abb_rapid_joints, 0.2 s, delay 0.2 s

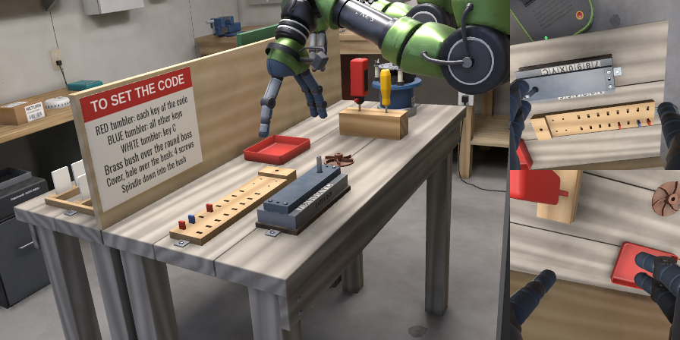R joints 28 -3 119 -36 -95 -125, 380 -449 233, 0 0 -100, 5 100 0, 81, tips 0 -50 146, 12 49 146, -12 49 147. L joints -33 -10 124 -42 -107 -107, 373 118 222, 0 0 -100, 57 82 0, 126, tips 0 75 145, 12 -74 146, -12 -74 146. Torso joints 776. Base. Camera 197 1098 490, 24 -91 -34, -97 -22 -10
T_ROB_R: MoveAbsJ [27.5,-3.3,119.3,-35.9,-95.4,-124.6], vmax, fine, tool0;
T_ROB_R: g_MoveTo 81.4;
T_ROB_R: Set_thumb [0.0,-49.8,145.8];
T_ROB_R: Set_index [11.5,48.7,146.5];
T_ROB_R: Set_middle [-11.5,48.6,146.6];
T_ROB_L: MoveAbsJ [-32.6,-10.4,124.3,-42.2,-106.6,-107.5], vmax, fine, tool0;
T_ROB_L: g_MoveTo 126.1;
T_ROB_L: Set_thumb [0.0,75.4,145.1];
T_ROB_L: Set_index [11.5,-74.2,146.3];
T_ROB_L: Set_middle [-11.5,-74.5,146.2];
Set_torso [775.8];
Set_base [0.0,0.0,0.0];

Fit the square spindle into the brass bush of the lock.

Stop;
